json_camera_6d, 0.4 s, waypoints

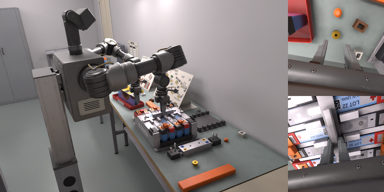R 118 102 1393, 7 93 35, 36 31 -88, 12. L -51 37 1690, 8 93 36, 36 31 -88, 38. Base. Camera 726, -8 -93 -36
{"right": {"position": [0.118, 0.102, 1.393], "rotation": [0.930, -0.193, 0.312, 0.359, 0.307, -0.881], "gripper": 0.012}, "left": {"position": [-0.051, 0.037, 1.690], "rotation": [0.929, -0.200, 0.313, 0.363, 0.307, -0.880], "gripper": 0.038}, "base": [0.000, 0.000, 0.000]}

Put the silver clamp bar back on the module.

{"right": {"position": [0.118, 0.104, 1.393], "rotation": [0.930, -0.192, 0.312, 0.359, 0.308, -0.881], "gripper": 0.028}, "left": {"position": [-0.051, 0.038, 1.690], "rotation": [0.929, -0.199, 0.313, 0.363, 0.307, -0.880], "gripper": 0.038}, "base": [0.000, 0.000, 0.000]}
